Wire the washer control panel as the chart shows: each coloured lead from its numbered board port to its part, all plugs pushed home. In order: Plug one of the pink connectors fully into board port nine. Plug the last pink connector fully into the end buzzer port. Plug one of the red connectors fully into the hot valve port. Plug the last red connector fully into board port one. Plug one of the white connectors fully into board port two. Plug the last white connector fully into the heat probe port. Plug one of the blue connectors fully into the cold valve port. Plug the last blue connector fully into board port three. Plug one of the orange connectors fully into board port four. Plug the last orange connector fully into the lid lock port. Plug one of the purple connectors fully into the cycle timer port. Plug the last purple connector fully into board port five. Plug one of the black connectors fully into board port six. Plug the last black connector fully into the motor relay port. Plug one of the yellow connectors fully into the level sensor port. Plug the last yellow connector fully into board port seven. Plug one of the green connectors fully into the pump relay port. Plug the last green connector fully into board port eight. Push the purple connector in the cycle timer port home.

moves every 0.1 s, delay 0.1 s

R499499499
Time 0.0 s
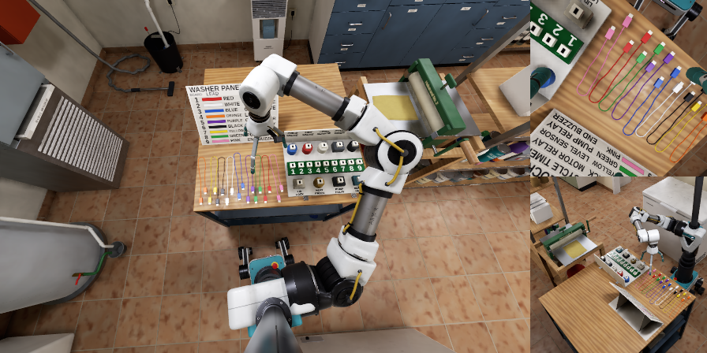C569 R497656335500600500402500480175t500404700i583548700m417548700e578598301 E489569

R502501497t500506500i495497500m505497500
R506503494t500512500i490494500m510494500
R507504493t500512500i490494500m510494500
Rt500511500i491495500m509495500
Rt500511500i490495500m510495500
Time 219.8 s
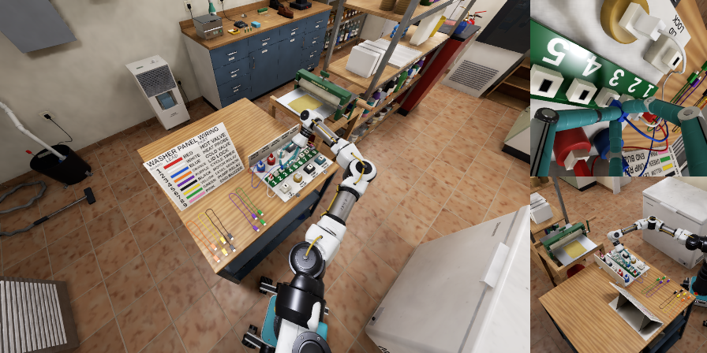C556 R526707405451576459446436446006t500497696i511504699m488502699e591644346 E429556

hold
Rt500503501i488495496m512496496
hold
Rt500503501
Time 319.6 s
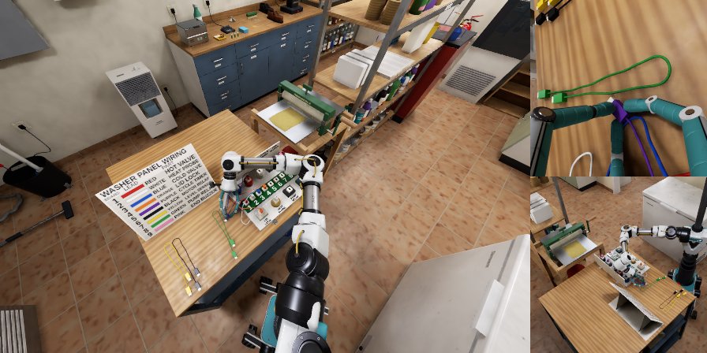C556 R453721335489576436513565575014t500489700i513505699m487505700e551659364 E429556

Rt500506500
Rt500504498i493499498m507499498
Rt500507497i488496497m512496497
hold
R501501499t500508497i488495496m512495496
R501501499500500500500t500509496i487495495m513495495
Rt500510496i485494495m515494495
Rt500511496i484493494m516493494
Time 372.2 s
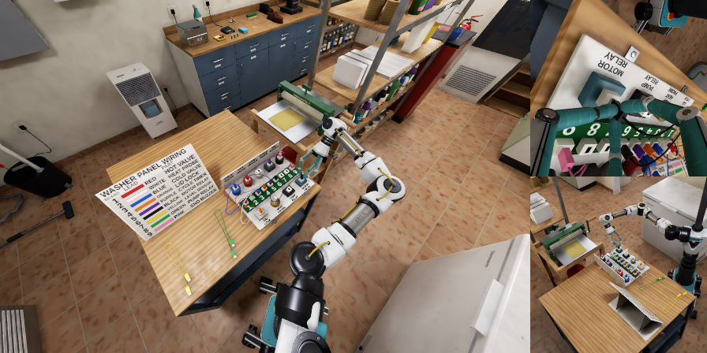C556 R553706388454579459442439447008t500492699i511503698m488502698e610644328 E429556

hold
Rt500486499i513507500m488507500
R500501499t500489498i513507499m487507499
Rt500488498i512507498m488507498
Rt500496500i506505500m494505500
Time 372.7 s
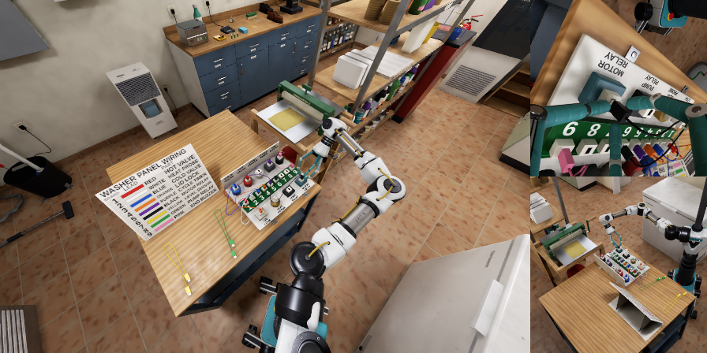C556 R553707388455579459442439447030t500481698i521508698m478507697e610644327 E429556

Rt500499502i498501502m503502502
Rt500501502i495500502m506501503
Rt500502501i494499501
Rm504499501
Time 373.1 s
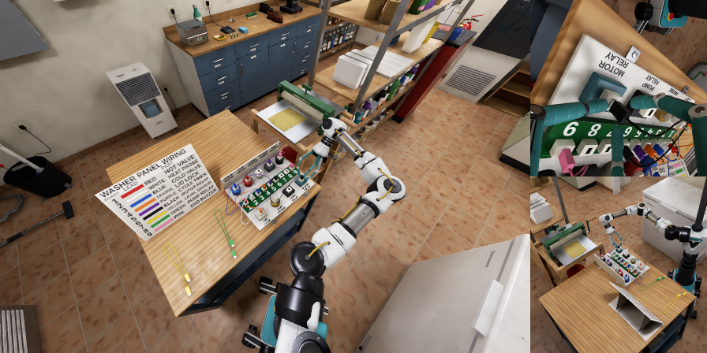C556 R553707388455579459442439447031t500479699i520510699m480510699e610644327 E429556

hold
Rm501500500
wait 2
R500494498503500497500
R500490498507500493500
R499486497511500488500
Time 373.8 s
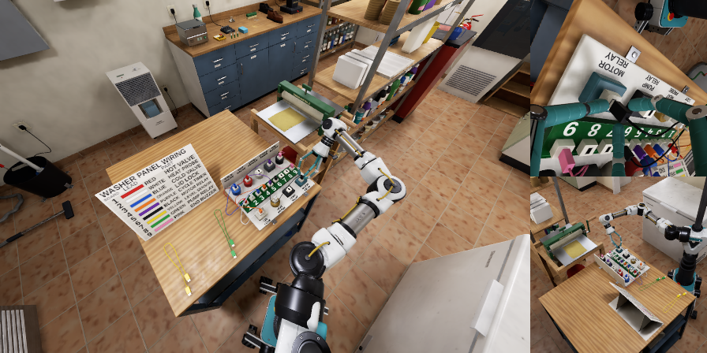C556 R553707388455579459441439446027t500480699i518510699m483510699e610644327 E429556

R498485496515501483500
R495486494521501476500
R492488492525501471500
R491490491526501471500
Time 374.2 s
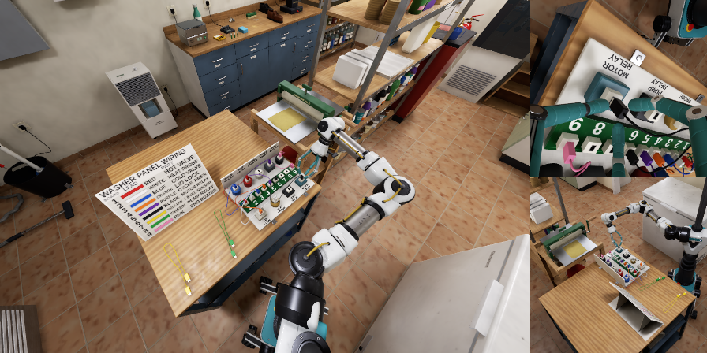C556 R553704388469591472433458439027t500480699i518510699m483510699e612638322 E429556

R492492492522501476500
R495495494515500485500
hold
hold
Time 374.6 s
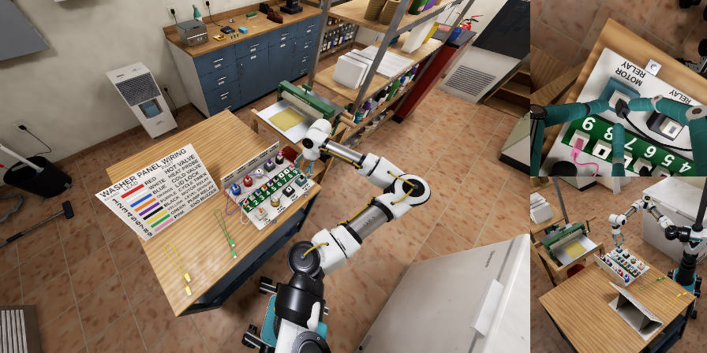C556 R553702388496600496425495434027t500480699i518510699m483510699e613627317 E429556

hold
hold
Ri496498501m504498501
hold
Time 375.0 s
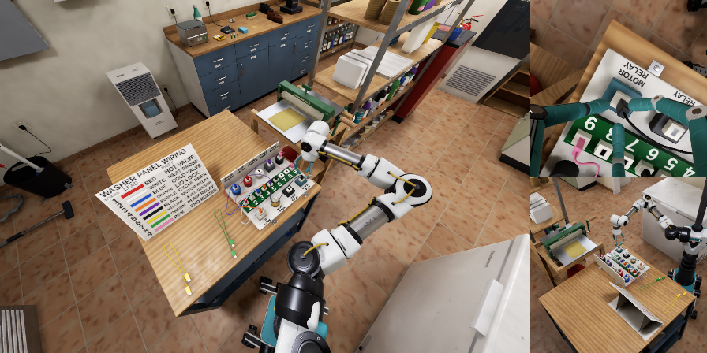C556 R553702388498600499425498433027t500480699i517510699m483510699e613626316 E429556

Ri496498501m504498501
Ri495497500m506497500
Ri494497500m506497499
Ri495497499m505497499
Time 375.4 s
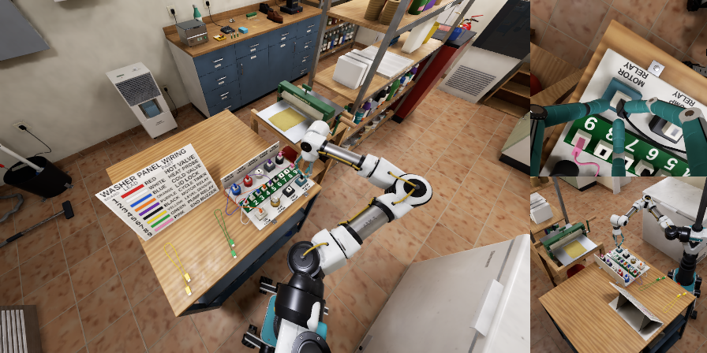C556 R553702388498600499425498433018t500480699i512507700m489506700e613626316 E429556

hold
Ri499499500
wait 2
R499500498
R498501497
R499503498
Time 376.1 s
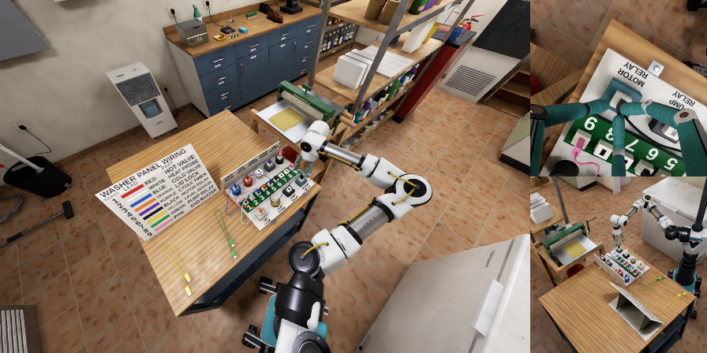C556 R552702387498600499425498433012t500480699i508504700m492504699e613626316 E429556

R500504498
R501507499
R502510500
R503514501
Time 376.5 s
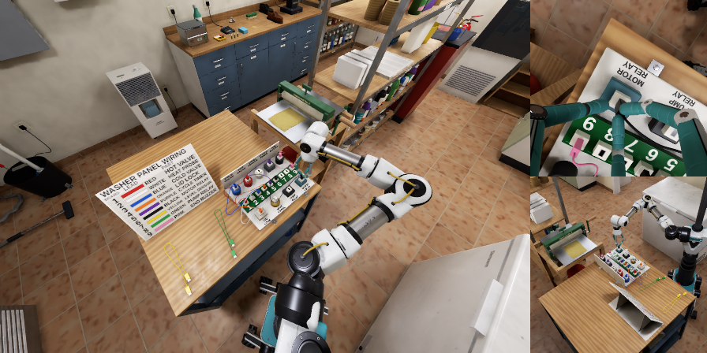C556 R552703388498600499425498433012t500480699i508503699m492503699e613626317 E429556

R503516501i500503502m500503502
R502516500i500505502m500503502
Ri500505502m500503502
R500507499i500505502m501503502
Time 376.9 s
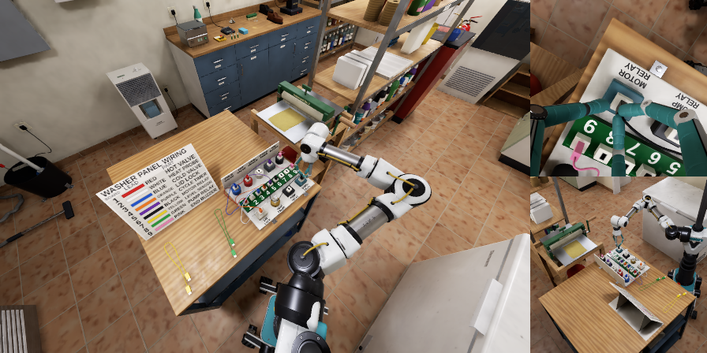C556 R553705389498600500425498433009t500480699i506503698m494504698e613627318 E429556

R500502499499500499500
R500501499
hold
Ri503500502m496499502
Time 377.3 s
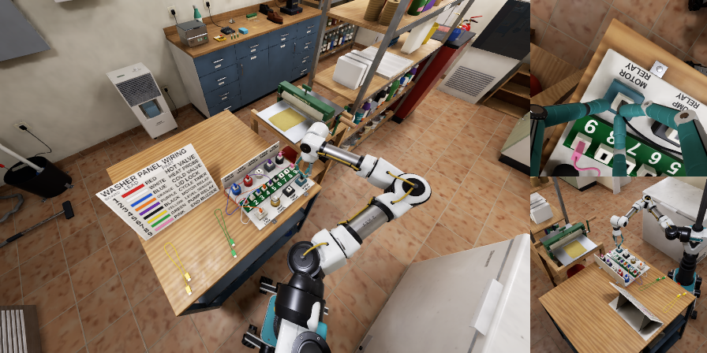C556 R553704389499600499425498434010t500480699i506505699m495505699e613627318 E429556

Ri504499502m494498502
Ri505498502m492498502
Ri506499502m491499502
Rm491500502e501508502
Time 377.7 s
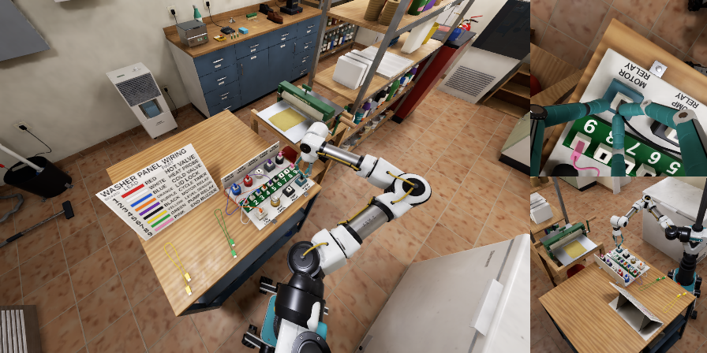C556 R553704389499600499425498433010t500480699i506503699m493503699e613626318 E429556

Ri507501503m492502503e502516504
Re504523505
Re504527506
R501497499i500501500m501501500e503523506
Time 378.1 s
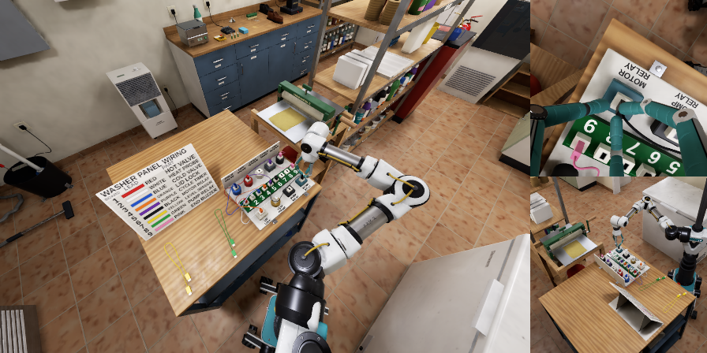C556 R553704388498600499425498434015t500480699i508503699m488503701e614629318 E429556

R500487499i499500500m505498498e501513505
R494474494500501500500t500499500i501500500m503498498e498503505
R484461484499503501500t500495500i506504500m495503499e495487502
R469456471498505501500t500490500i514509500m488509500e493481503
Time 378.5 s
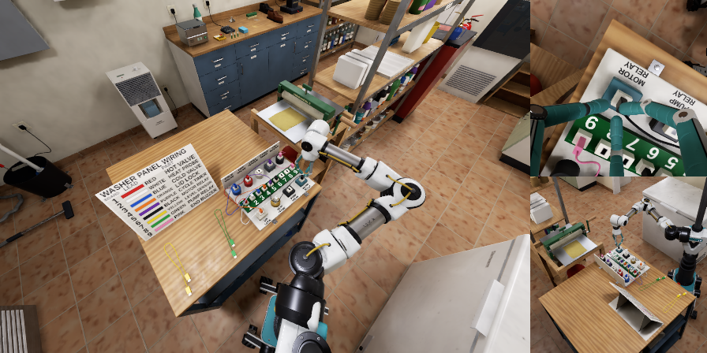C556 R552700387498600499425498434014t500479699i508503700m490502700e615634318 E429556

R456456460497508502500t500488500i516510500m486511500
R446462453495511503500t500493500i511507500
R440472448493515504500t500499500
R437483446490519503500t500503500m499501500
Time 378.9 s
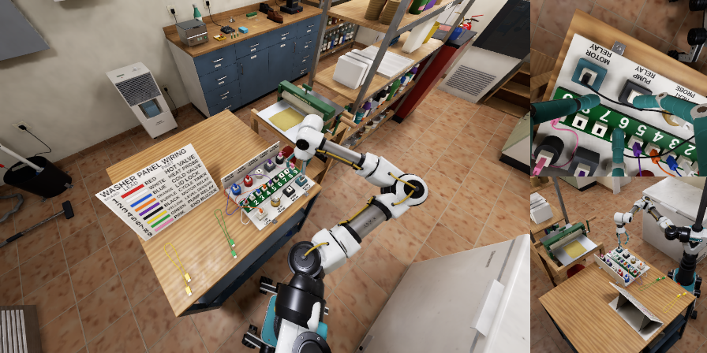C556 R538687375496600496419495441046t500468699i524513700m476513699e612628319 E429556

R435493444488522503500t500504500
R434499444486524501500
R433503444484525499500
R433504444483526497500e463498541
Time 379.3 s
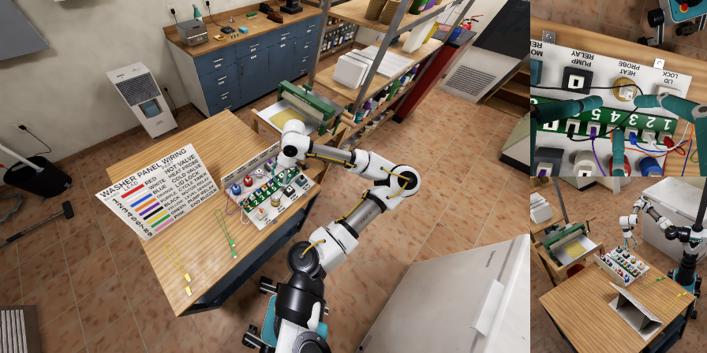C556 R518684357492599486408487463044t500472699i525514700m475514699e606623325 E429556

R433505445483525494500e457507547
R433505445483525491500e449513552
R433504445484524489500e439519555
R436504448485523487500
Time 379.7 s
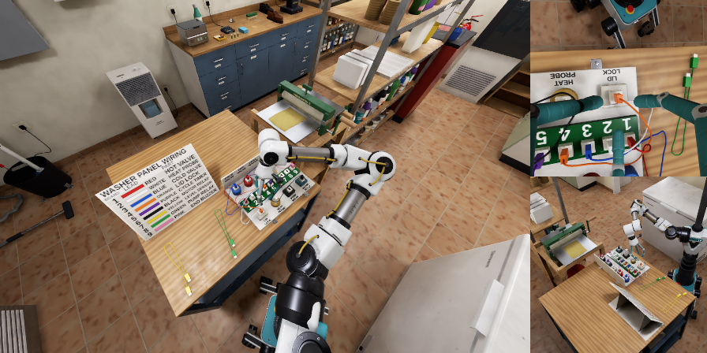C556 R497686339494595471401491491044t500472699i525514700m475514699e593623339 E429556

R444503453487520487500
R451503459489517487500
R456503463491515488500
R460502467492513488500e423593534
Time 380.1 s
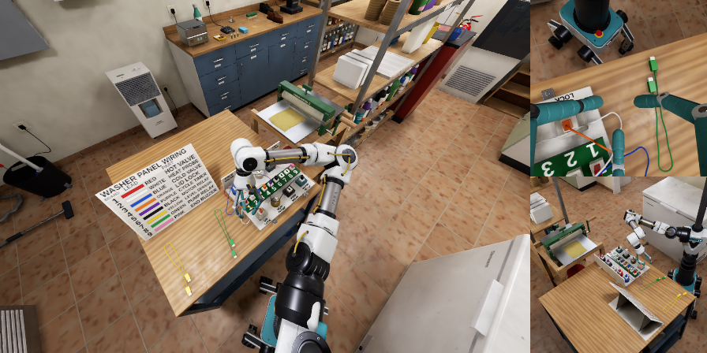C556 R479687324500591459401506513044t500472699i525514700m475514699e572634356 E429556

R463502469493512488500e421590523
R464501470494511488500e422570512
R460501467495511485500e421550504
R450502459496513480500e413532499
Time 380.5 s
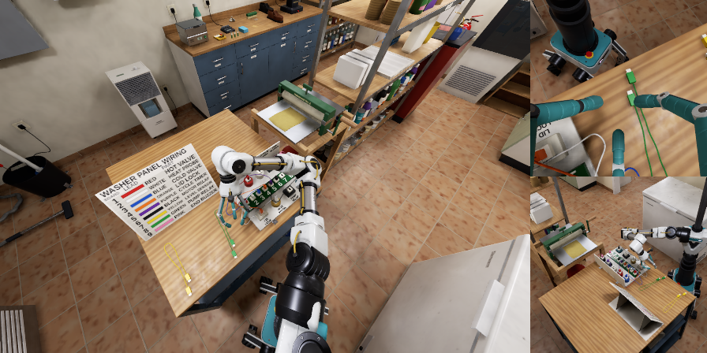C556 R469688314506587451405521524044t500472699i525514700m475514699e548661364 E429556

R440504450496515475500e406514494
R433505444497516471500e403497488
R430504442500517469500e405484482
R431505442503516468500e405479473
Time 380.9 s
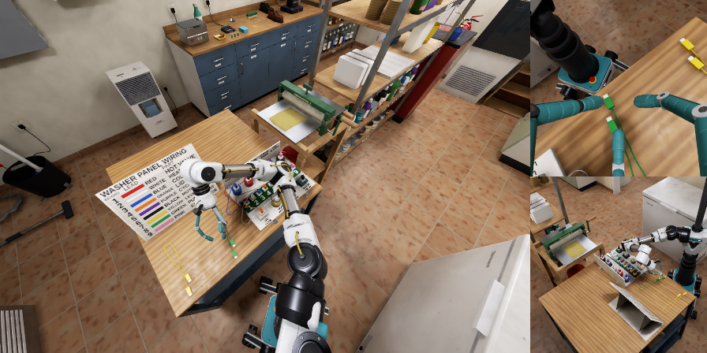C556 R451689298522581446419546537044t500472699i525514700m475514699e519669363 E429556

R433509444505515468500e410477466
R437518448506512472500e418483461
R446527454506510478500
R458537463505506486500
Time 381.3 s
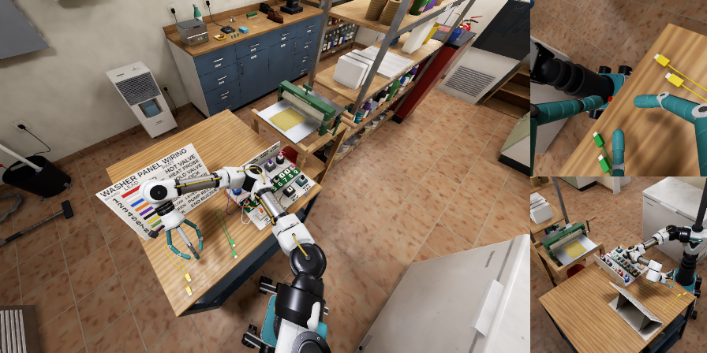C556 R431692282540573445446568550044t500472699i525514700m475514699e489662353 E429556

R468544471503504492500
R476549478
R481548482
R484543485
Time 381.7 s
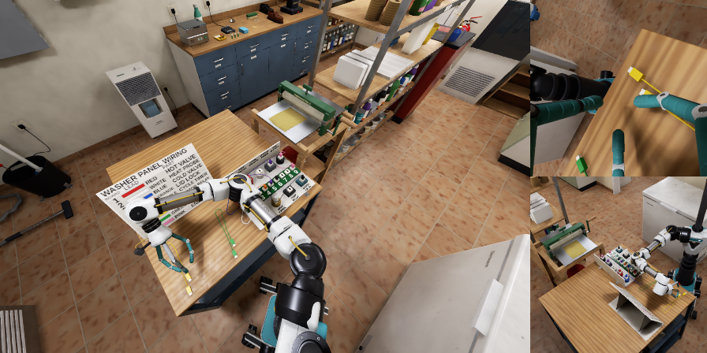C556 R421706273546570445455571554044t500472699i525514700m475514699e475666344 E429556

R488534488
R493521492
hold
hold
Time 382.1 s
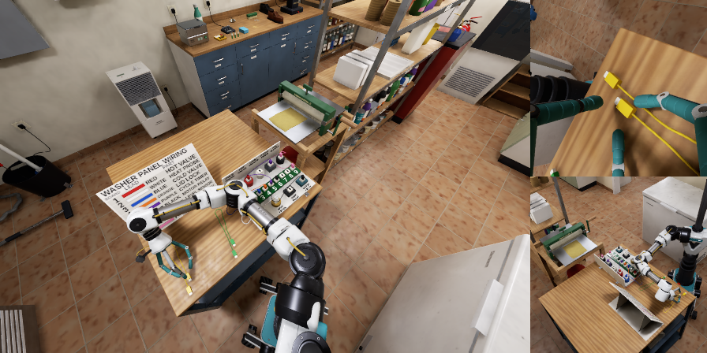C556 R417716270545570445455571554044t500472699i525514700m475514699e472671339 E429556

hold
hold
R501501497t500504500i496498500m504498500
R503504496t500505500i495498500
R505508494t500505500i495498500m504498500
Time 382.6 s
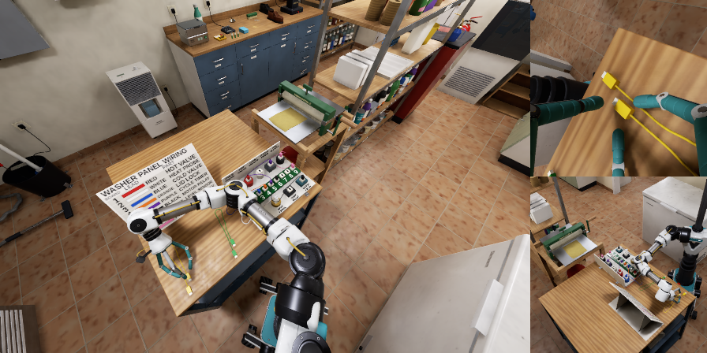C556 R417717269545570445455571554039t500474699i523513700m477513699e471672339 E429556

R506510493t500505500i495498500m504498500
R505511495t500505500i496497500m504498500
R503510497t500505500i496497500m504498500
R501508498t500505500i496497500m504498500
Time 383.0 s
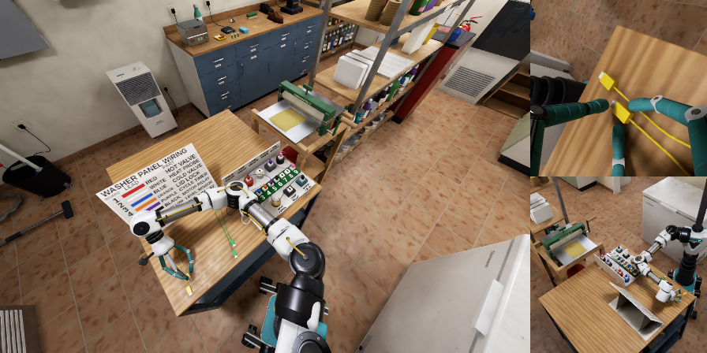C556 R418720268545571445455571554027t500481699i517510700m482510699e472674339 E429556

Rt500505500i495499500m504498500
Rt500505500i495500500m504499500
Rt500505500i495501500m504500500
Rt500505500i500503501m500502501
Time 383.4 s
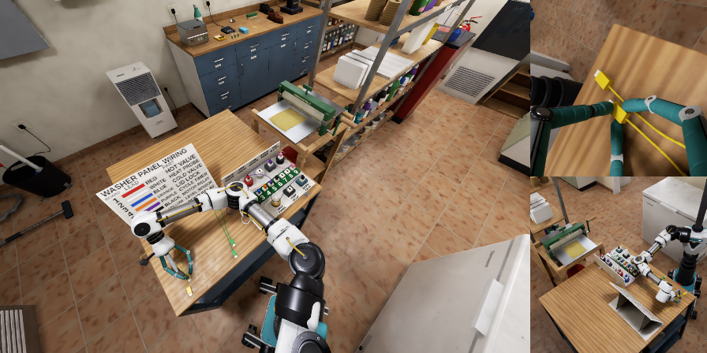C556 R418722268545571445455571554015t500487699i513504699m486506699e472675339 E429556

Rt500505500
Rt500505500
Rt500505500
Rt500504499i494500499m506499499
Rt500507497i489497497m511496497
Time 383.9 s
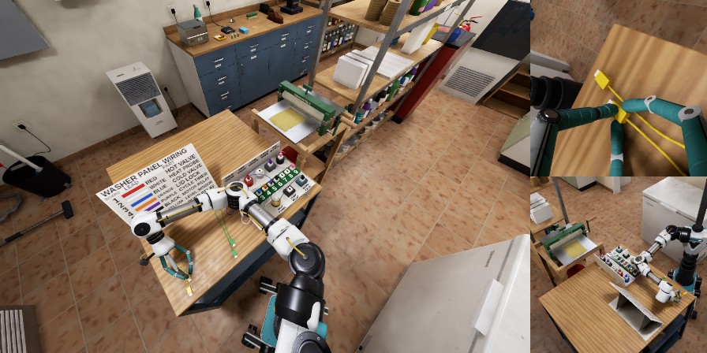C556 R418722268545571445455571554011t500493700i513504699m486506699e472675339 E429556

hold
Rt500508497i489497497m511496497
Rt500509497i487496496m512495496
Rt500510496i486495495m514495495
Rt500511496i485495495m515494495
Rt500512495i483494494m516493494
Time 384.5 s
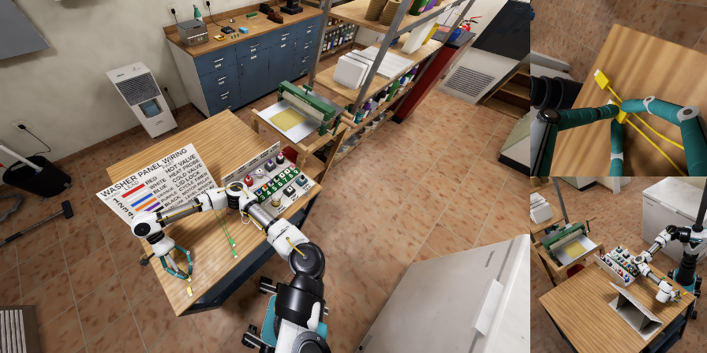C556 R418722268545570445455571554008t500494699i512503699m487505699e472675339 E429556

Rt500512495i482493493m518492493
Rt500513495i481492493m519492493
R502496499t500513495i480492492m520491492
R502486500
R505470505500500501500e503485507
R510452514499499503500e510477514
R516439525498498505500e518472521
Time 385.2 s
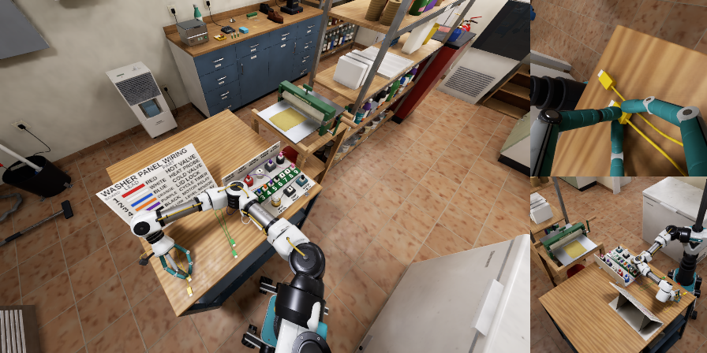C556 R419718268545570445455571554005t500498697i511503699m488505699e473673340 E429556

R522432533496497506500e525472524
R527433541494496509500
R532440549492495514500
R538453557490492520500
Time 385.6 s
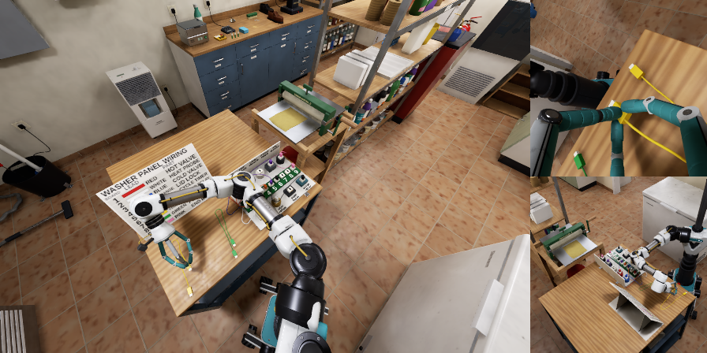C556 R424699277542571444449570551005t500498697i511503699m488505699e480664347 E429556

R543469564488490526500
R546482569488488531500
R547491571489486534500
R548496572492485535500
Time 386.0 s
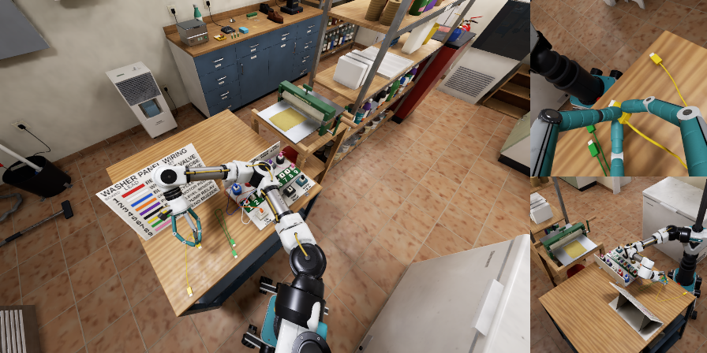C556 R435687296528573438428559537005t500498697i511503699m488505699e501662359 E429556

R548498571495485536500e590492516
R548498571498484536500
R549498571501484537500
R548498571504484536500
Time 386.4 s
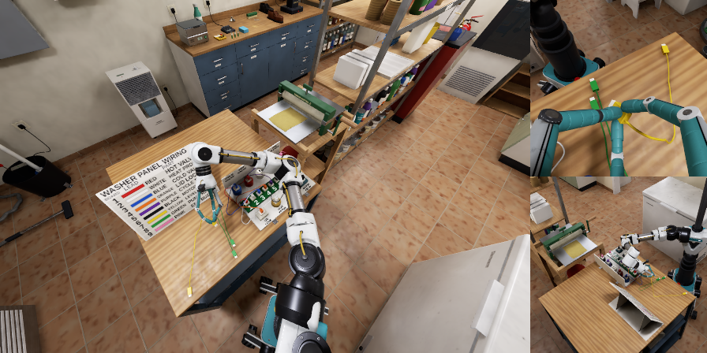C556 R448687319509575435406529520005t500498697i511503699m488505699e529660365 E429556

R548498571506483535500
R548497570509483534500
R548498570512483533500
R548498570514482532500
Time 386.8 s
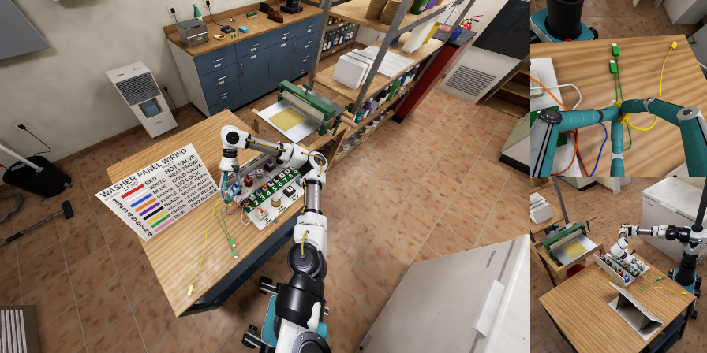C556 R462687342490577438401490503005t500498697i511503699m488505699e555653363 E429556

R548498570516482531500
R547498570518481529500e540484482
R547498570520481527500e533490484
R546499568522482525500e526495487
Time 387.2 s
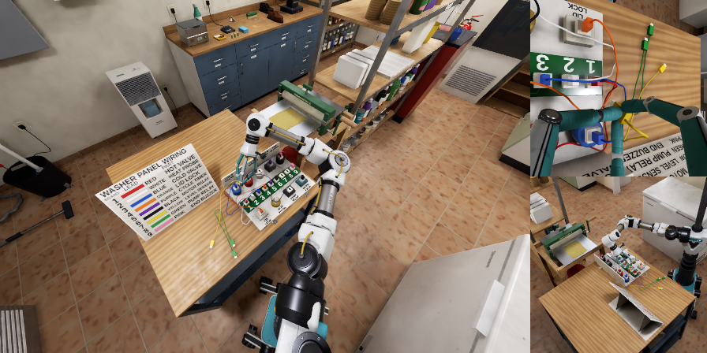C556 R475687365473580446411458481005t500498697i511503699m488505699e572645357 E429556

R545501566523482523500
R540509559521484518500
R533519548516488513500
R524528534510493507500
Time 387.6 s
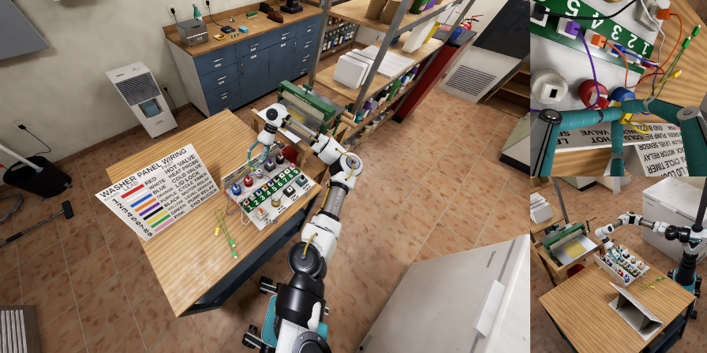C556 R488687388461582458431444454005t500498697i511503699m488505699e581643353 E429556

R515531522
R509526512
R505516505502499500500
hold
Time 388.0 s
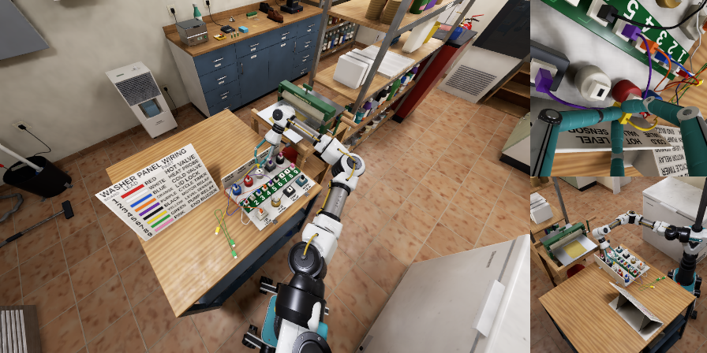C556 R494697398458583462438444446005t500498697i511503699m488505699e582643352 E429556

R501501500501500500500
hold
hold
R502504499498501501500
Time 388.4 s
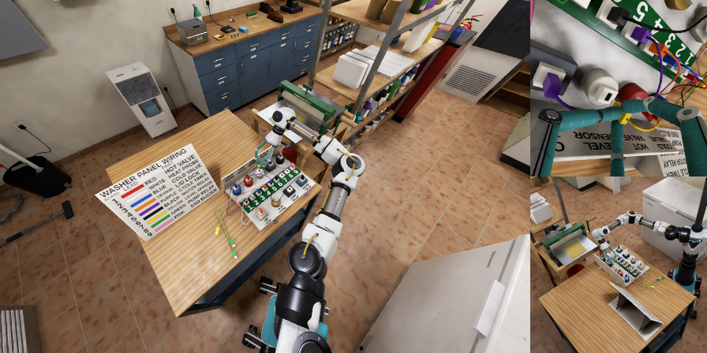C556 R494699399458583463438444445005t500498697i511503699m488505699e582643352 E429556

R503508500496501502500
R503510500495501503500
R501508499
R500506498
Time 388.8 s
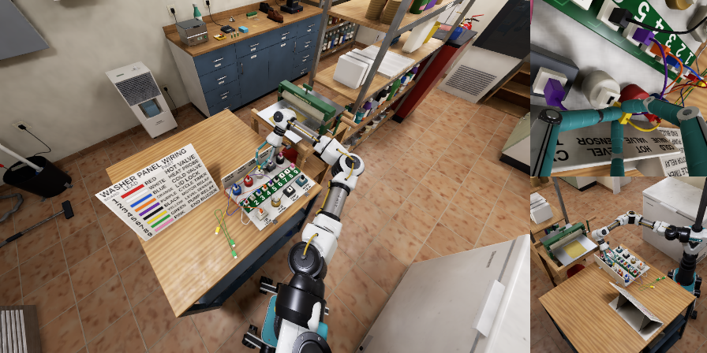C556 R495701399456581460439441448005t500498697i511503699m488505699e581643352 E429556

R499503497499500501500
R500503498499500502500
R500503498
R501502499499500502500
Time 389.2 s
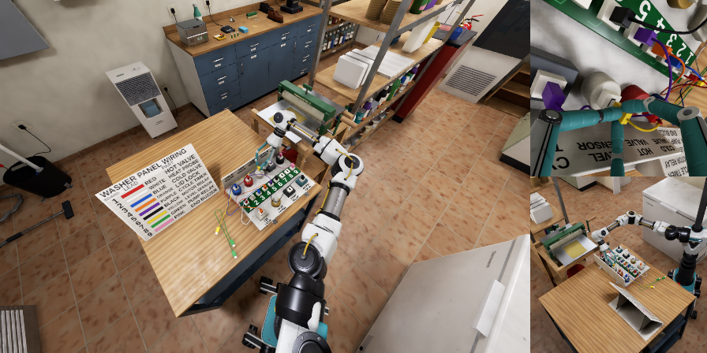C556 R494703399455579459439439449005t500498697i511504699m488505699e581644352 E429556

hold
hold
hold
Rt500493502
